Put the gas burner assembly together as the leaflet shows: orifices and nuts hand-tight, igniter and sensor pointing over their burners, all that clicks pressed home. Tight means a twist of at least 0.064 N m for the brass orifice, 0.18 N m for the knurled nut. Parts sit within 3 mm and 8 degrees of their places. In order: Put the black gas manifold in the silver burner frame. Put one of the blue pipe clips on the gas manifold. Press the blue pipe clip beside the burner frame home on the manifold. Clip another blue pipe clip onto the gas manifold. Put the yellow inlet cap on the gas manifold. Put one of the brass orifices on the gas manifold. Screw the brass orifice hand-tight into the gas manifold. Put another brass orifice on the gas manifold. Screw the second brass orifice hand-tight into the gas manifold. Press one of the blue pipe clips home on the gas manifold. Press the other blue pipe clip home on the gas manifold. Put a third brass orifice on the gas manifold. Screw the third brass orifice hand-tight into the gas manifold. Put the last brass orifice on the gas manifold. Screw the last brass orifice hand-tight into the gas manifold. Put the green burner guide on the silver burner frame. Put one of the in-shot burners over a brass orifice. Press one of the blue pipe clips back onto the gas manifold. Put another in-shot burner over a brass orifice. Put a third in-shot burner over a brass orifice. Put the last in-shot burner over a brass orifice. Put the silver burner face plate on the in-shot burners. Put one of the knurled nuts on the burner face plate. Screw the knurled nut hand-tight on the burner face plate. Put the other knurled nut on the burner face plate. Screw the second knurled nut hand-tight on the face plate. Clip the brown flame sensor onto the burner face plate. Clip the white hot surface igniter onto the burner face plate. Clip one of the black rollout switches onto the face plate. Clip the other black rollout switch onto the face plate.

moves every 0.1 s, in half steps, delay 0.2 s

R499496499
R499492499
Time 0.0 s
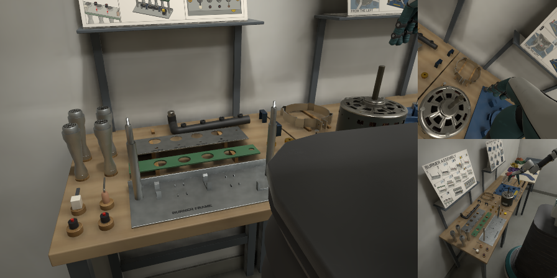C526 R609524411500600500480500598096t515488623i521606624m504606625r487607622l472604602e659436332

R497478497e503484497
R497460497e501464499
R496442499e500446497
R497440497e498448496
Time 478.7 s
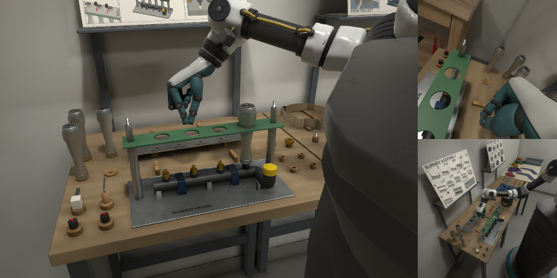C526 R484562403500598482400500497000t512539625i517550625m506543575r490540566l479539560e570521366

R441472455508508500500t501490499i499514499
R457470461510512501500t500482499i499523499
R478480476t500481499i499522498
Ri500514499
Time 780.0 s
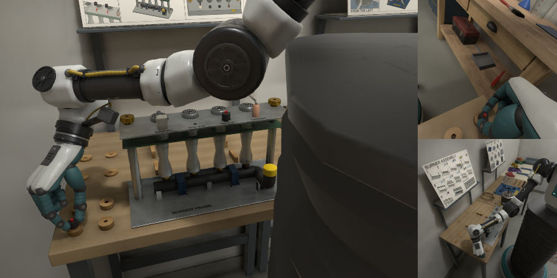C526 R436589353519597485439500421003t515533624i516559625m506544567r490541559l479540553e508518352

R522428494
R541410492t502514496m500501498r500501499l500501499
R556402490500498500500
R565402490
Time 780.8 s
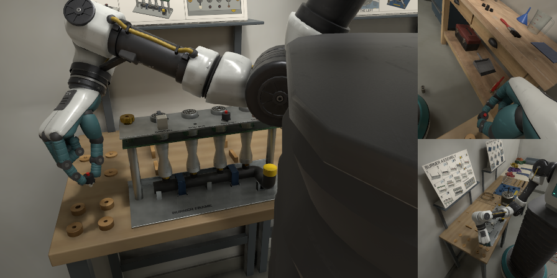C526 R451562351518597486440500420003t516533624i516559625m507545563r490543556l478542551e525528351

R598440522
R597450532
R590460542
R580466549499498499500
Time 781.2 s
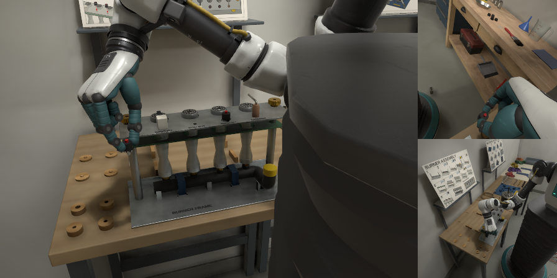C526 R466550353518597486440500420003t516533624i516559625m507545563r490543556l478542551e541530362

R568472554
R556478554499498499500
R549484555499498499500
R541496550499498499500
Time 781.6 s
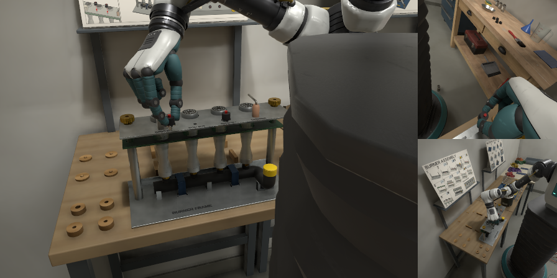C526 R482543362518597486441500419003t516533624i516559625m507545563r490543556l478542551e562517388

R534508546
R519512529500498500500
R507506515
hold
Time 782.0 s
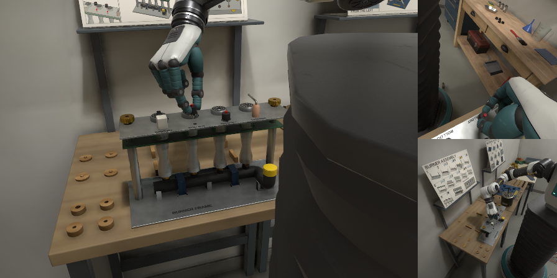C526 R492543373519597486442500419003t516533624i516559625m507545563r490543556l478542551e573492407

hold
hold
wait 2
R497500497
hold
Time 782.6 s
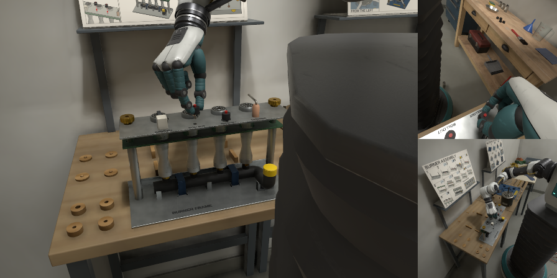C526 R492544374519597486443500418003t516533624i516559625m507545563r490543556l478542551e573488409

hold
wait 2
R500502497
R498506496
R498508496499500501500
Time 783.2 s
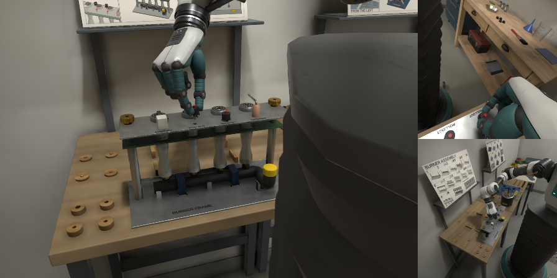C526 R492544374519597486443500418003t516533624i516559625m507545563r490543556l478542551e573489409

R498506496
R500506497
hold
R499504499
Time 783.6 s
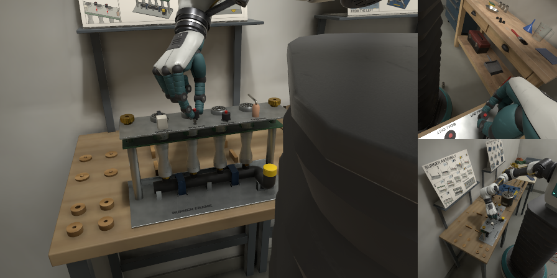C526 R492546374518597486443499418003t516533624i516559625m507545563r490543556l478542551e574491408

hold
R499504499
R497502497
R497504497
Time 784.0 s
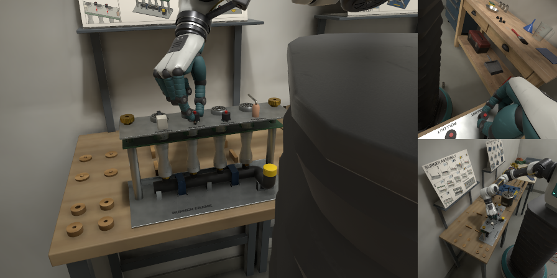C526 R492547374518597486443499418003t516533624i516559625m507545563r490543556l478542551e574493407

R497502497
R500504497
R500504497
R500504497
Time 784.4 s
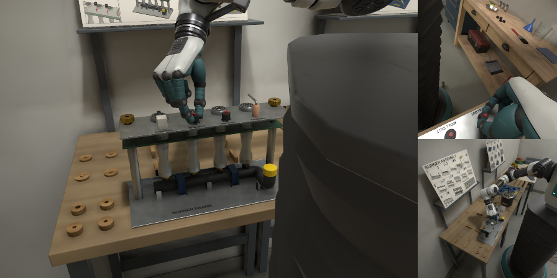C526 R492548374518597486443499418003t516533624i516559625m507545563r490543556l478542551e574495406

hold
hold
Rt502512497i502490497
Rt501505499i501496499
Rt500499500i500501500
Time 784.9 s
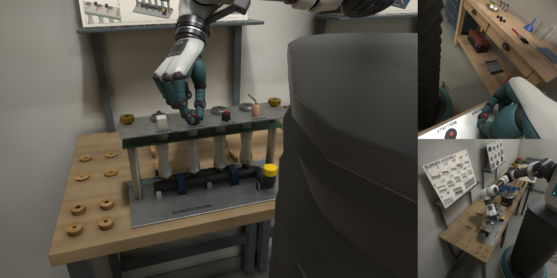C526 R492548374518597486443499418004t516533624i516559625m507545563r490543556l478542551e574495405

Rt500497500i499503500
Rt500496500i499504500
Rt499491500i499509500m500498503r500499504l500499503
Rt500493500m500499503
Rt500494500m500499507r500497504l501498506
R499500499t500497500m500501505r500499505
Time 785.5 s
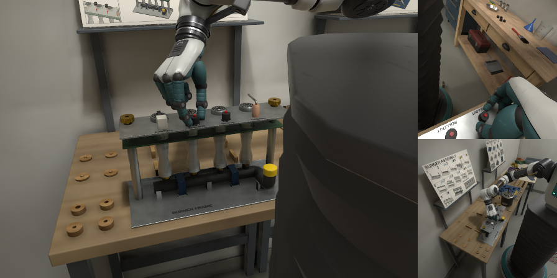C526 R492549374518597486443499418014t515526624i515566625m507544564r490542558l478541552e574496405

Rm500500503l500500503
Rt499498500m500500502r500500504l500500502
Rm500500502l500500502
Rm500500502r500500502
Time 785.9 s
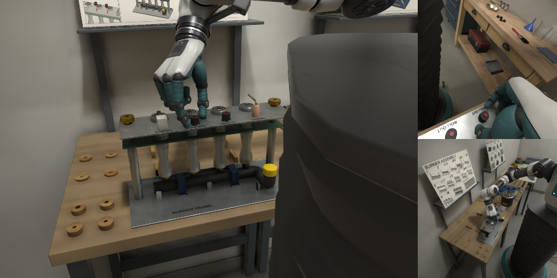C526 R492549374518597486443499418018t516523624i515570625m507544570r490541563l478540557e574496405

Rt499499501m500500502
Rm499500502
Rm499500502
R499494499m500500502
R499480499t498499500
R497460494t499490500i500510500
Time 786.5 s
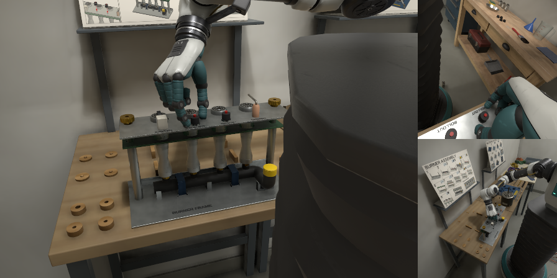C526 R492549374518597486443499418018t516523625i515570625m506543573r490540566l478540559e574496405

R497434486499498499500t500490500i500511500
R494416478497494497500t501494500i500507500
R491406466494490497500t501487500i500513500
R489406459493490496500t500493500i500507500
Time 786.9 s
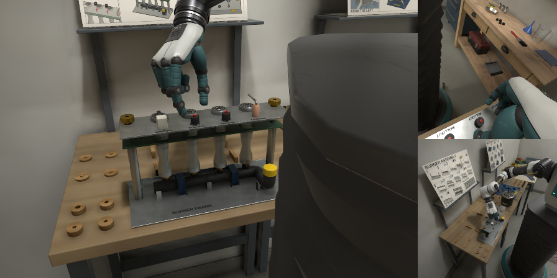C526 R492540373519597486443499418032t514514625i515579625m506544574r490540566l478540559e573487410

R491410458493490496500t500484500i500516500
R492416462493492496500t500481498i500517499
R494430469493492496500i500515498
R495448476493492496500
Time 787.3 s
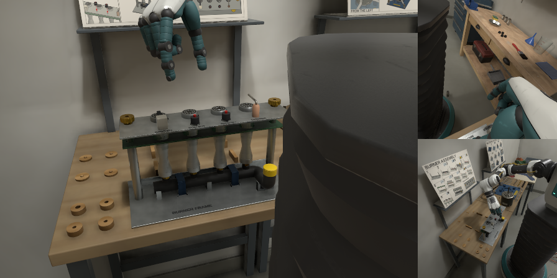C526 R490522366522596483449497414054t515500625i515595626m506544574r490540566l478540559e568481413

R497472486
hold
hold
hold
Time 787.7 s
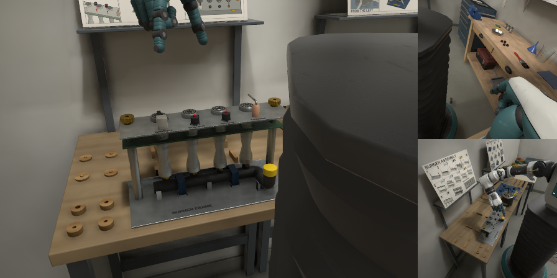C526 R490514362524595481452495412071t515488623i515606624m506544574r490540566l478540559e563484413

hold
hold
hold
hold
